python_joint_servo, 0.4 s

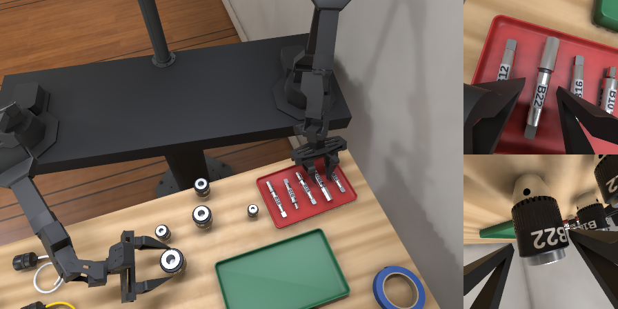R joints 29 57 43 62 62 -85, 562 -11 83, -3 88 -48, -100 -3 1, 66. L joints 15 -6 143 -37 20 -122, 386 427 31, 49 8 -87, 18 -98 1, 38. Camera 737 149 865, -49 4 -87, 15 99 -4
right.servo_j([0.505, 0.999, 0.744, 1.091, 1.076, -1.489])
right.gripper.move(0.066)
left.servo_j([0.259, -0.109, 2.491, -0.649, 0.342, -2.129])
left.gripper.move(0.038)

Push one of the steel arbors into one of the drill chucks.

right.servo_j([0.524, 1.045, 0.687, 1.098, 1.066, -1.482])
left.servo_j([0.259, -0.069, 2.509, -0.760, 0.296, -2.025])
